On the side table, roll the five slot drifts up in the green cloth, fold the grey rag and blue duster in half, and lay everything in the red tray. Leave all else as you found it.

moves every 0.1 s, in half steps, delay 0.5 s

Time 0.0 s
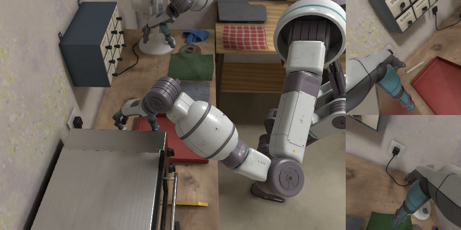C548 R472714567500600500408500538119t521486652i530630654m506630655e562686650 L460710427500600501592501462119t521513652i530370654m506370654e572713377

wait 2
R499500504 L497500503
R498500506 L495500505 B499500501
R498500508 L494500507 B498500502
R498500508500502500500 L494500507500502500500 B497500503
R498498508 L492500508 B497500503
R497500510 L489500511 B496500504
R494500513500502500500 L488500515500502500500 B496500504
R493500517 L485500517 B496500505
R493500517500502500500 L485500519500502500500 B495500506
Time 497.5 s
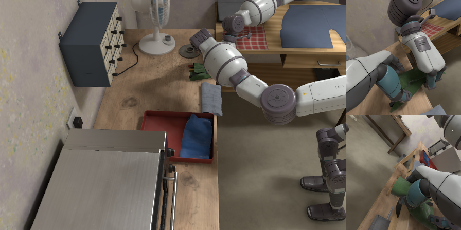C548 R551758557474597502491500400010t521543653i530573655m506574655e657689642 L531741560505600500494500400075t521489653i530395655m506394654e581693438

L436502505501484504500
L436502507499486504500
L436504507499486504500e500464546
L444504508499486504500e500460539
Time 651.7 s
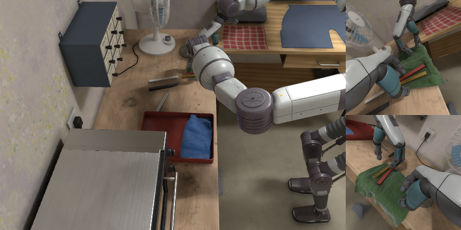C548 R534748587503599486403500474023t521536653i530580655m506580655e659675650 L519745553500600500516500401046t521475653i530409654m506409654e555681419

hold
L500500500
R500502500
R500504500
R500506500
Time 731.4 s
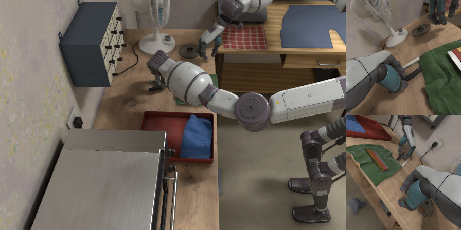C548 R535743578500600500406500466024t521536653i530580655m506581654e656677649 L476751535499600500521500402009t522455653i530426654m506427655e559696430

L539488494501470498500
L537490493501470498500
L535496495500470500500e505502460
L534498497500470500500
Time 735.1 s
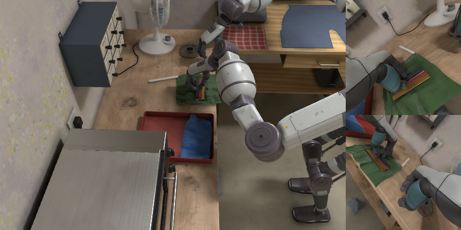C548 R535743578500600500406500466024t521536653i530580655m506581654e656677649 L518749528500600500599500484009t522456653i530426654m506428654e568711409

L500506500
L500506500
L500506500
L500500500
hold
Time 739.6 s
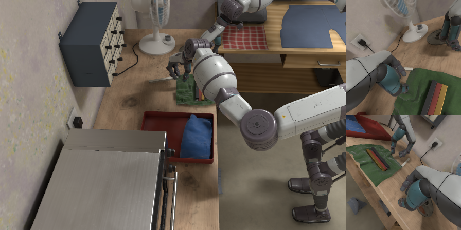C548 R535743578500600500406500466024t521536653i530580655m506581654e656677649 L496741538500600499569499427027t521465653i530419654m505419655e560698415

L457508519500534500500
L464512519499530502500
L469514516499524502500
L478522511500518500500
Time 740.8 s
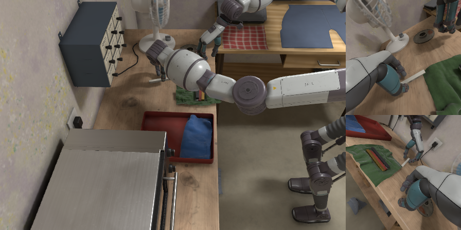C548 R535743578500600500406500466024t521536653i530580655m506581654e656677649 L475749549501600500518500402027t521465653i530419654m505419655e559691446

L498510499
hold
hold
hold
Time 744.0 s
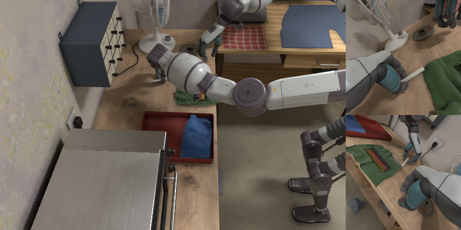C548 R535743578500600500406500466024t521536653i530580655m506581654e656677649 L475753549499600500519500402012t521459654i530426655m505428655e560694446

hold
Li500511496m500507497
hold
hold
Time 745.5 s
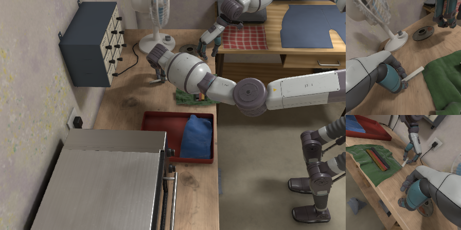C548 R535743578500600500406500466024t521536653i530580655m506581654e656677649 L475753549499600500519500402009t522457653i530427654m506429655e560694446

L522474487502482499500
L534476480504474499500
L544476477504470499500
L546486475504468501500
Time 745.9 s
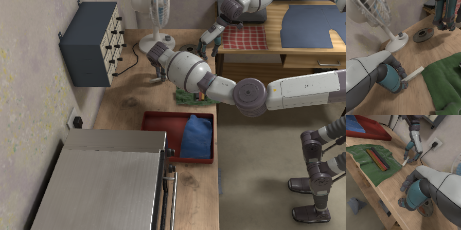C548 R535743578500600500406500466024t521536653i530580655m506581654e656677649 L476750549499600500519500402009t522457653i530427654m506429655e559693445

L545492479503468503500e507510427
L544498483503468503500
L542498482504468501500
L542502482502468501500
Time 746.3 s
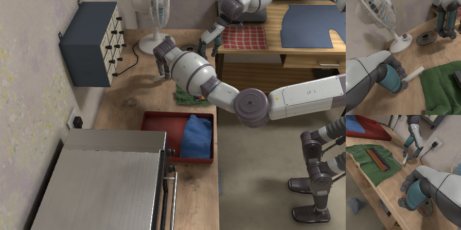C548 R535743578500600500406500466024t521536653i530580655m506581654e656677649 L482743545499600502535503406009t522457653i530427654m506429655e559696428

L542500482501468502500
L543500485501468502500
L542502482501468502500
L542500482501470502500
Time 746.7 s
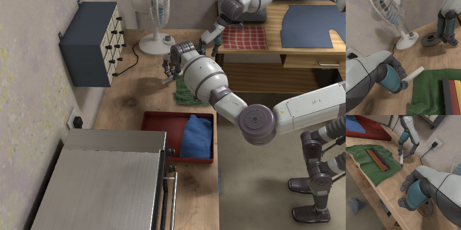C548 R535743578500600500406500466024t521536653i530580655m506581654e656677649 L491742541496600505556506417009t522457653i530427654m506429655e561699414

L542500482501470504500
L542500482501468504500e513520489
L542500484501468502500e512520495
L542500484501468502500e511522499
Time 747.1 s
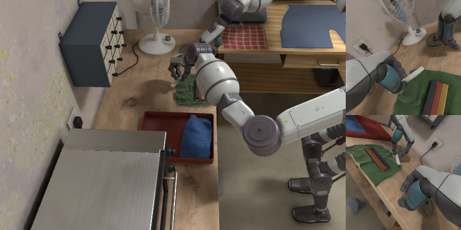C548 R535743578500600500406500466024t521536653i530580655m506581654e656677649 L500742537493600505574509433009t522457653i530427654m506429655e564704408

L543502485501468502500e512524503
L542500484501468504500
L541502486499470504500
L537512487499474502500
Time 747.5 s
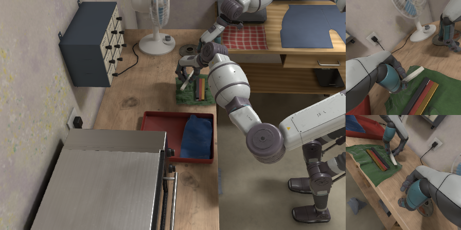C548 R535743578500600500406500466024t521536653i530580655m506581654e656677649 L508742533489599505587512452009t522457653i530427654m506429655e568709405

L533518492499480502500
L524520494498486501500
L518518496498490501500
L509512498
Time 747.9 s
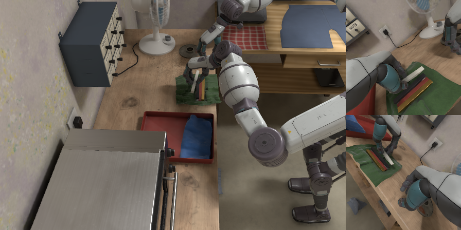C548 R535743578500600500406500466024t521536653i530580655m506581654e656677649 L517742529485599505595516474009t522457653i530427654m506429655e570714405

hold
hold
Lt500483494
L502500501499500502500
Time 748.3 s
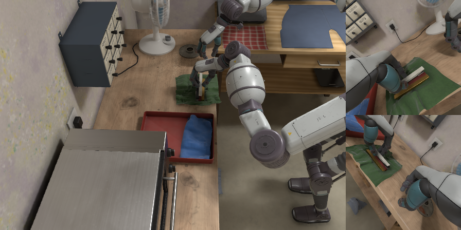C548 R535743578500600500406500466024t521536653i530580655m506581654e656677649 L522745527483599503597517485009t522457653i530427654m506429655e573719407

L504502499501502504500
L506504500501502504500
L504504499501502504500
L504506501
L502506501e497496495
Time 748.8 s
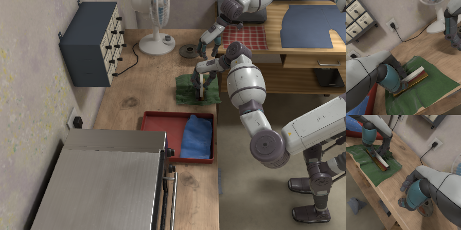C548 R535743578500600500406500466024t521536653i530580655m506581654e656677649 L523746527483599502597517486009t521457653i530427654m506429655e573719408

L500506500
L499506498
L500506500
L500500500
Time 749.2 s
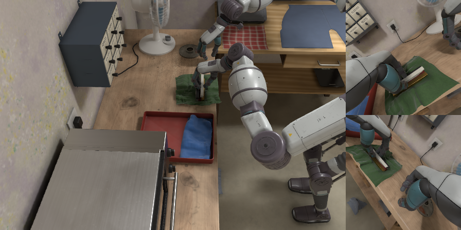C548 R535743578500600500406500466024t521536653i530580655m506581654e656677649 L524746527480598503597521485009t521457653i530428654m506429655e574720406

hold
hold
hold
hold
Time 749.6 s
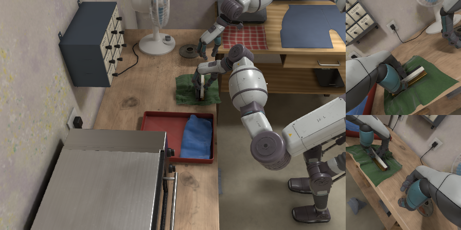C548 R535743578500600500406500466024t521536653i530580655m506581654e656677649 L524747527479598503597521484009t521457653i530428654m506429655e573720406

hold
L498500499
hold
L496500501
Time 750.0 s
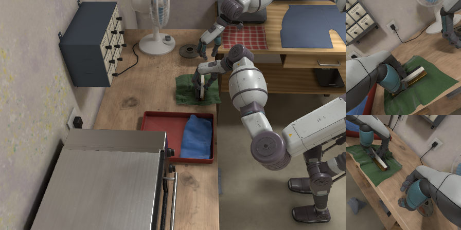C548 R535743578500600500406500466024t521536653i530580655m506581654e656677649 L524747527480598503597521484009t521457653i530428654m506429655e573720406

hold
hold
hold
Lt501491498i500505499m500503499
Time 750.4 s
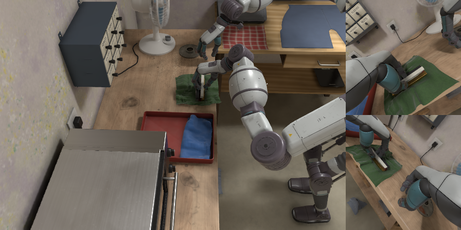C548 R535743578500600500406500466024t521536653i530580655m506581654e656677649 L524747527480598503597521484009t521457653i530428654m506429655e573720406

Lt500501500i500501500m500501500
Li500499500m500499500
hold
Lt500500499i500499500m500498500
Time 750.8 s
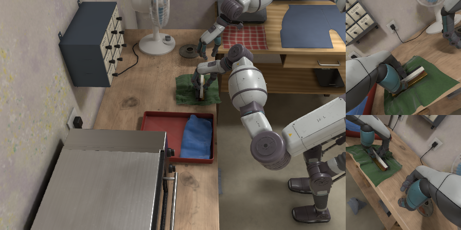C548 R535743578500600500406500466024t521536653i530580655m506581654e656677649 L523747527480598503597521485009t521457653i530428654m506429655e573719406

Li500499500
Lt500504500i500495500m500494500
Lt500505500i500494499m500492499
Lt500503501i500496500m500494500
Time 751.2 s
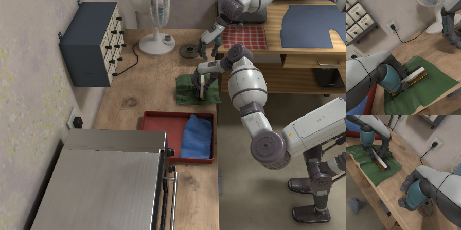C548 R535743578500600500406500466024t521536653i530580655m506581654e656677649 L523747527480598503597521485013t521460653i530426654m506428655e573719406

Lt500501500m500498500
hold
hold
hold
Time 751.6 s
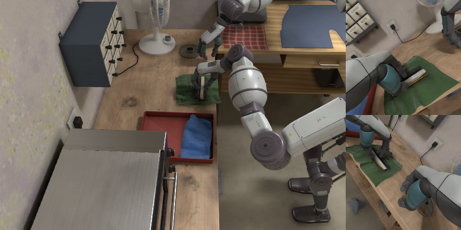C548 R535743578500600500406500466024t521536653i530580655m506581654e656677649 L523747527480598503597521484020t521463653i530422654m506422655e573719406

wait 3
L496498499t500504500i500496500m500496500
L494498500499496498500t500507500i500493500m500493500
L492500500500494494500t500510500i500490500m500490500
L491502502498496491500
L492502500499496489500
L491500502499496489500
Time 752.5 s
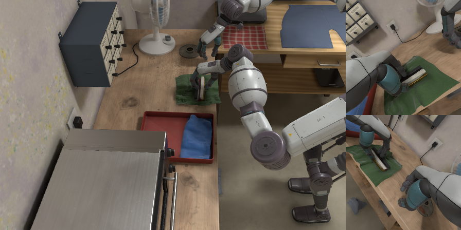C548 R535743578500600500406500466024t521536653i530580655m506581654e656677649 L523747527480598503597521484025t521464653i530420654m506419655e573719406

L490504499499494487500
L490506499498496485500
L492506500498498483500
L496502501500498485500
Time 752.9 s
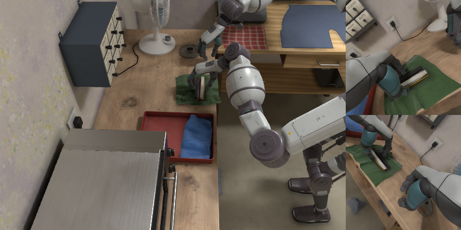C548 R535743578500600500406500466024t521536653i530580655m506581654e656677649 L521747527485599502598515488044t521474653i530410654m506410655e573719409

hold
L500500500
hold
hold
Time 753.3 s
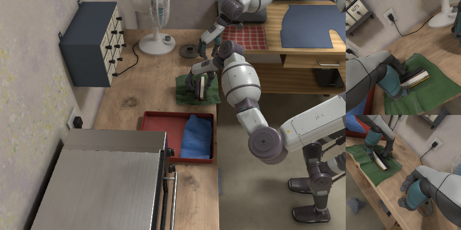C548 R535743578500600500406500466024t521536653i530580655m506581654e656677649 L520748527494600500599506490044t521474653i530410654m506410655e572719411

L502502501499500498500t501496500i500503500m500504500
L504502499t501495500i500505500m500505500
Lt500495500m500505500
L504500499t500496500i500505500m500505500
Lt500497500i500504500m500504500
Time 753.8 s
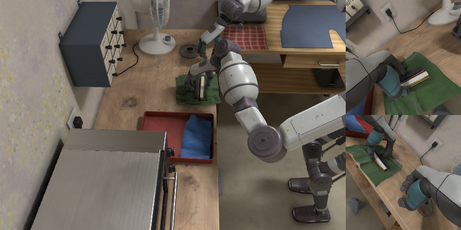C548 R535743578500600500406500466024t521536653i530580655m506581654e656677649 L520749527499600500600501491044t521474653i530410654m506410655e572719412

Lt500501500i499500500m500501500
L502500501t500497499i500502499m500502499
Lt500500501i500501500m500501500
Lt500501500i501500500
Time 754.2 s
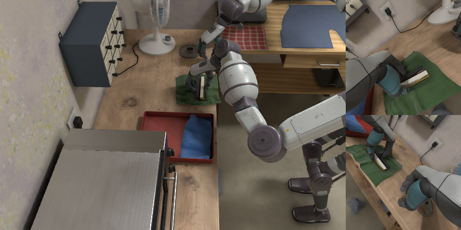C548 R535743578500600500406500466024t521536653i530580655m506581654e656677649 L521749527501600500600499491033t521469653i530415655m506415655e572719413

Lt500497500i500502500m500502500
Lt500498500i500500501m501500500
Lt500498500i500501500m500501500
Lm500499500
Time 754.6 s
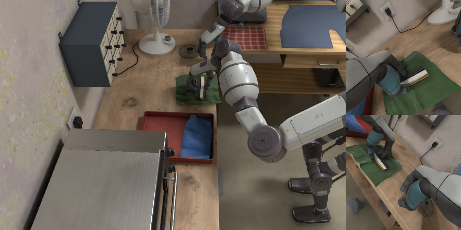C548 R535743578500600500406500466024t521536653i530580655m506581654e656677649 L521749527501600500600499491029t522467653i530418654m506418654e572719413

Rt500496500i500503500m500503500 Lt500504500i500496500m500496500
Rt500492500i500507500m500507500 Lt500509500i500492500m500492500
Rt500489500i500510500m500510500 L500498500t500511500i500490500m500490500
Rt500489500i500511500m500511500 Lt500510500i500490500m500490500
Rt500492500i500508500m500508500
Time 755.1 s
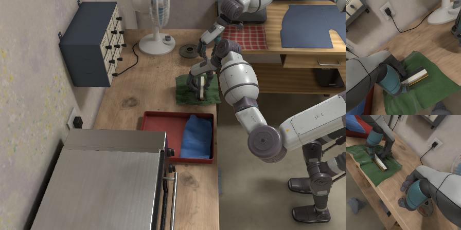C548 R535743578500600500406500466024t521536653i530580655m506581654e656677649 L521749527501600500600499491027t522466653i530419654m506419655e572719413

hold
hold
hold
R501500498499500502500 L500498500
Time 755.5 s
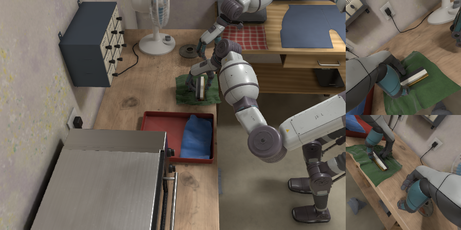C548 R535743578500600500406500466044t521526653i530591655m506591654e656677649 L521749527500600500600499491048t521476653i530408655m506408655e572719413

R501498496499500504500 L500492500e494490498
R500498494498502508500 L500484500
R499496489497504512500 L499474496
R500496485494504513500 L500474492501502504500
R501492482493504517500 L502478486501506513500
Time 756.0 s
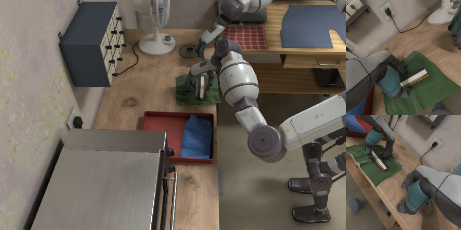C548 R535743578500600500406500466053t521521653i530595655m506595654e656677649 L521749527501600500600499491054t521479653i530405655m506405655e572719413

R502492478494504521500 L504484478503508519500
R501492475493504525500 L503484472504510524500
R501492473491506526500 L506486469505512526500
R499494473491506526500 L507490467505514528500e518498432
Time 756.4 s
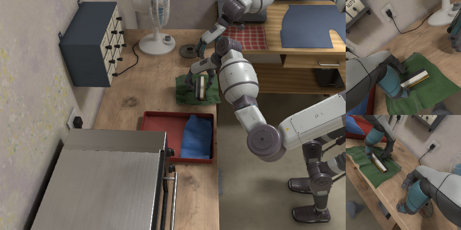C548 R535743577495600499406495467053t521521653i530595655m506595654e657677650 L521746527500600500600500491054t521479653i530405655m506405655e571717412

R500498469493506527500 L508496469505512528500e522500434
R501500465493506527500 L510498472507508529500e526506441
R500504461493506525500 L513504475507506529500
R499508456495508526500 L515508477506506531500
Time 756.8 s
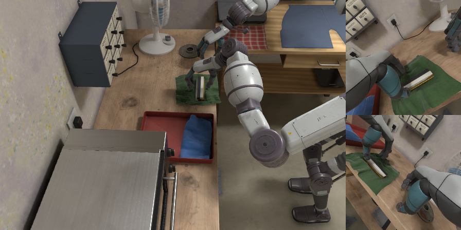C548 R534741572478597494407477472053t521521653i530595655m506595654e663677650 L521741522485599503598515485054t521479653i530405655m506405655e573717401

R499510456495508528500 L515510481508504531500
R500510454495508528500 L517512482508504531500
R499512456495508528500e507578473 L518514480508504531500e538522461
R499512456497508528500 L519516482509504529500e537520462
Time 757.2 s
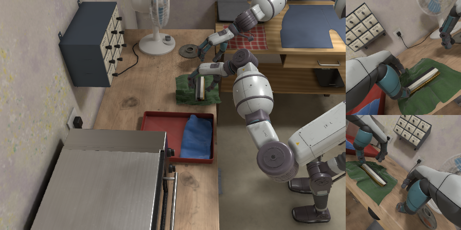C548 R533740565459591490412458478053t521521653i530595655m506595654e666683650 L522739516465593509591536479054t521479653i530405655m506405655e578718389

R499512458497508526500 L515516483507504527500e536520468
R500510463496508522500 L514514485506504524500e534518474
R499508473497506518500 L511510489505502520500e526514480
R499506481498504514500 L508508492504502516500
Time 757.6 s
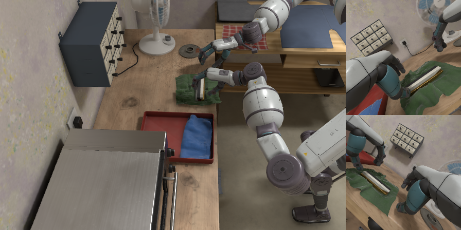C548 R532741556443581489420442485053t521521653i530595655m506595654e667698645 L525740512445582515580557478054t521479653i530405655m506405655e586723380

R499506489498502508500 L504506495
R499502496499502504500 L501504496501500504500
R500500500
hold
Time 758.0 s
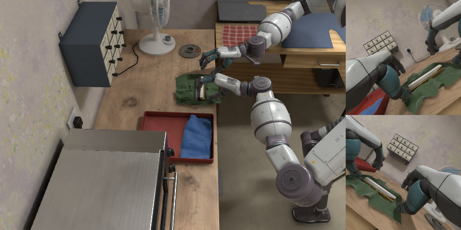C548 R532743548429570490431428491053t521521653i530595655m506595654e669714638 L527742509432570521567572480054t521479653i530405655m506405655e592726374

hold
R498504499 L499504502
R498510499500498500500 L498510501501500498500
R499516498 L496516501
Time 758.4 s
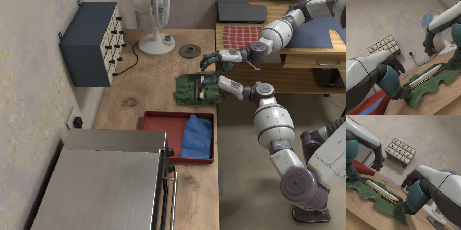C548 R531743546425566491435425492053t521521653i530595655m506595654e670718636 L528743508428565522562576480054t521479653i530405655m506405655e594727373

R498516499 L496516499
R498512499 L498514499
R500508500 L500510500
R500508500 L500508500
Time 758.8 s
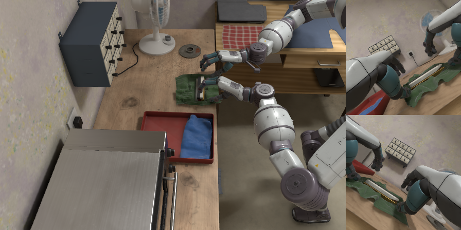C548 R531744546425566491435425492053t521521653i530595655m506595654e670718635 L528744508428566522563576481054t521479653i530405655m506405655e594728373

Rt501498500 L500508500
hold
Rt501495501 Lt500504501
R500504500 L500504500
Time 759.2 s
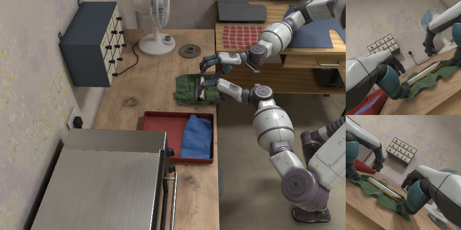C548 R531746545425566491435425492052t521522653i530595655m506595654e671720634 L527746508428566522563575481053t521478653i530405655m506405655e595728373

R502504501t501494501 L502506499t500505501
R506504500 L505506495t500506500
R510504501t501492501 L508504494t500508500
R512506501t500492501 L510504492t500509500
R513506499t500491501 L512504493t500510501
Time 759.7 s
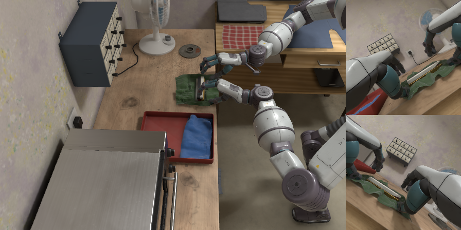C548 R531747545425566491435425492051t521524653i530595655m506595654e671720634 L528747508428566522563575481051t521476653i530405655m506405655e595729373

R511504499t499490500 L510506492
R509504498t499489500 L508506494t499511501
R506506500t499489500 L507506496t498512501
Rt499489501
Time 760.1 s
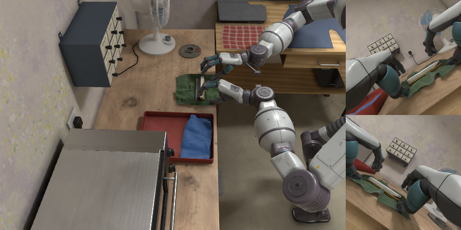C548 R533747546425565491435424492050t522524653i530595655m506595654e672719635 L529747507428566522563575481051t522475653i530405655m506405655e597729372

Rt499488501 Lt498513501
L500506500t497513500
Rt499487500 Lt497514500
R502506501 L500506500t497514500
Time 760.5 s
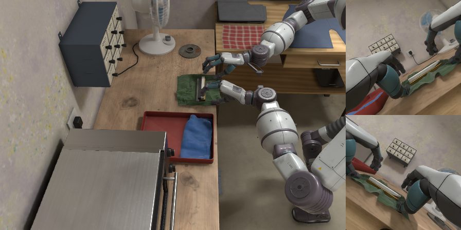C548 R535747545425565491435424492051t522524653i530595655m506595654e674719635 L531747506428565523563576481051t523475653i530405655m506405655e598729371

R502500501t499486500 L500500500t497515500
R502492499 L502492501
R507484498 L506484502t497514500
R515480498 L514478502498500499500
R532484498t499496501 L532484503t499505500e498498499
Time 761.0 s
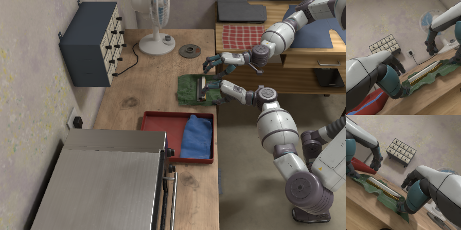C548 R535747545425565491435424492051t522523653i530595655m506595654e674719635 L531747506428565523563576481052t522477653i530405655m506405655e598729371

R546494498t500507500 L547494502t501494500
R552506498t501510500e530484510 L553506502t502490500
R548516499t501509500e529488508 L549516503t502490500
R536532497e525500501 L536530504
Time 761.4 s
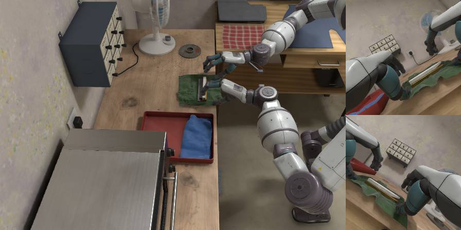C548 R536744545425566491435425492063t521512653i530595655m506595654e674717636 L532744506428566522563575481063t520488653i530405655m506405655e598729371

R519544499t500502500e519514493 L520542503
R502544499e509522488 L503546503
R492536500e502522486 L491538502t500499500
R489526501e499516489 L489526501
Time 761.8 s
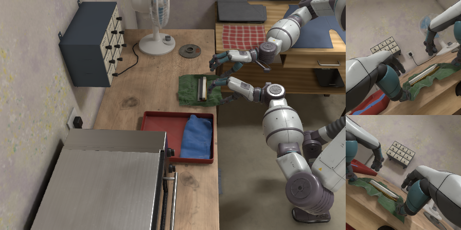C548 R545744545425566491435424492057t521517653i530595655m506595654e680714639 L542744506428566522563575480059t521484653i530405655m506405655e600732371

R491520502e498512491 L492518500
R496510501 L496510501
hold
hold
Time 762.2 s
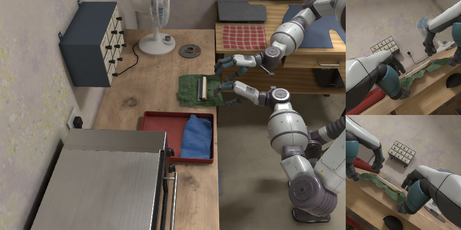C548 R548752544425565491435424492054t522520653i530595655m506595654e682717637 L545752507428566522563575481055t521480653i530405655m506405655e603735372

hold
R496500499 L498504499
R492500500500502500500 L498508501
R489502501 L495516503
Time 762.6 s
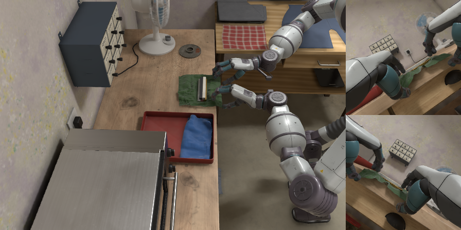C548 R547755545425566491435424492054t522521653i530595655m506595654e682719636 L543755507428566522563575480055t521480653i530405655m506405655e603735372

R489502501 L491518502
R487500501 L485514502
R485500500 L481508501
R483498502 L479502501e489490501
R483496502 L481498501
